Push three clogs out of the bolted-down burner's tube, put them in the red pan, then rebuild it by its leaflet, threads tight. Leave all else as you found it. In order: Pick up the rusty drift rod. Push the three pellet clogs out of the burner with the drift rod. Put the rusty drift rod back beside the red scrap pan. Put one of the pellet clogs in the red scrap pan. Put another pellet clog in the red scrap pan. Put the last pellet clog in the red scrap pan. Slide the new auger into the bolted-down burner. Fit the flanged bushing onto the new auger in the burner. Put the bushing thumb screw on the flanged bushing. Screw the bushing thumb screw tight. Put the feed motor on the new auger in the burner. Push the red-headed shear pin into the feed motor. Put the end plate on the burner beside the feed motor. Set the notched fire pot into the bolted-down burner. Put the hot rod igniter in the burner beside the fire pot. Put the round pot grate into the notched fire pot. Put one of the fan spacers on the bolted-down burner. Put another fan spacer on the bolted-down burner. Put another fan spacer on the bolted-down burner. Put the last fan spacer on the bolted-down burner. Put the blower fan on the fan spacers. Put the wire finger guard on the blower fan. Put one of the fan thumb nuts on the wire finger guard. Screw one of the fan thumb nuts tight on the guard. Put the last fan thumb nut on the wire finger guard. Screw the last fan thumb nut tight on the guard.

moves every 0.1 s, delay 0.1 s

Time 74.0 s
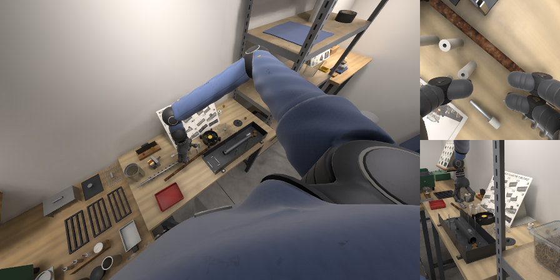C555 R465703364505599512465512407040t500468659i515530660m485530660e546570396 E476555

R512488493504531497500e480475502
R513489493503530497500e485481501
R510491494502524498500e492489500
R508494495501517498500e493490500
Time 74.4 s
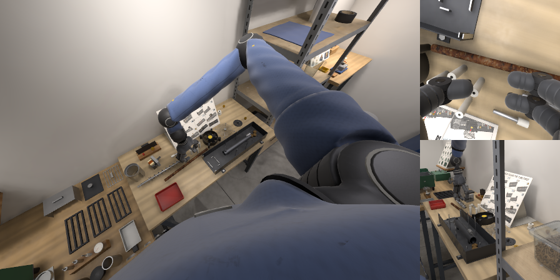C555 R470699362512598512431518430040t500468659i515530660m485530660e541562397 E476555

R504496497501509499500e494491500
hold
hold
hold
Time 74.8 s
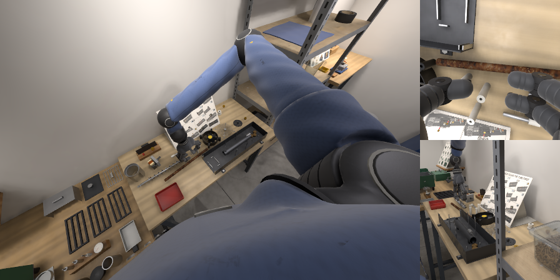C555 R471699361514598512425519436040t500468659i515530660m485530660e539560397 E476555

R500510499
R500522499
R500529498500499499500
R499530499
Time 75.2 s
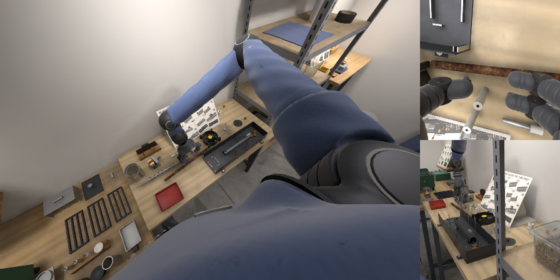C555 R471707361515598512426519436040t500468659i515530660m485530660e537566396 E476555

R499527499
R501520498e500514498
R500510498
hold
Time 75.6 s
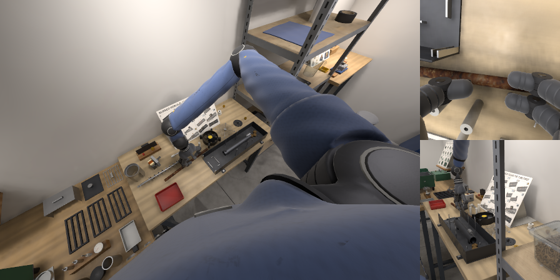C555 R472716361515598512426519435040t500468659i515530660m485530660e536572395 E476555

R499499499
R500499499
hold
R500501499
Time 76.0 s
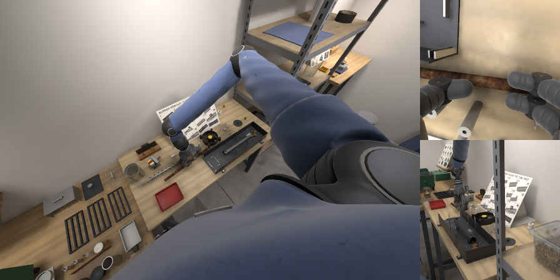C555 R472716361515598512426519435040t500468659i515530660m485530660e536572395 E476555

R499503499
R499503499
R500503499
R500504499
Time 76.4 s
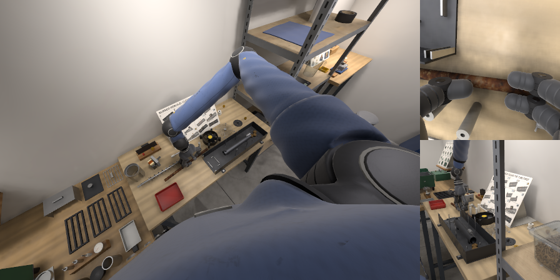C555 R471718361515598512426519436040t500468659i515530660m485530659e536573395 E476555

R500498499m500501501
hold
Rm500502501
hold
